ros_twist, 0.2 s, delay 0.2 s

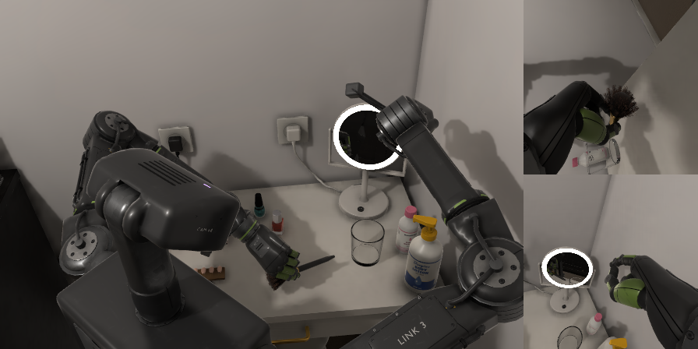R 610 -28 1139, 23 34 -91, 97 -1 24, 0, tips 33 78 94, 29 110 121, 5 40 64, -10 37 58, -22 37 55. L 417 95 818, 59 -31 -75, 45 90 -2, 2, tips 15 -34 124, 16 -60 125, 7 -44 67, -10 -40 59, -21 -40 53. Camera -197 -438 1774, 55 55 -63, 66 -75 -7

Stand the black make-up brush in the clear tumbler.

right_twist: {linear: {x: 0.001, y: -0.001, z: -0.001}, angular: {x: 0.00, y: 0.00, z: 0.00}}
right_gripper: {position: 0.000}
right_thumb: {thumb_x: 0.000, thumb_y: 0.000, thumb_z: 0.000}
right_index: {index_x: 0.000, index_y: 0.000, index_z: 0.000}
right_middle: {middle_x: 0.000, middle_y: 0.000, middle_z: 0.000}
right_ring: {ring_x: 0.000, ring_y: 0.000, ring_z: 0.000}
right_little: {little_x: 0.000, little_y: 0.000, little_z: 0.000}
left_twist: {linear: {x: 0.140, y: 0.034, z: 0.172}, angular: {x: 0.08, y: 0.69, z: 0.39}}
left_gripper: {position: 0.000}
left_thumb: {thumb_x: 0.000, thumb_y: 0.000, thumb_z: 0.000}
left_index: {index_x: 0.000, index_y: 0.000, index_z: 0.000}
left_middle: {middle_x: 0.000, middle_y: -0.003, middle_z: -0.005}
left_ring: {ring_x: 0.000, ring_y: -0.004, ring_z: -0.005}
left_little: {little_x: -0.001, little_y: -0.002, little_z: -0.006}
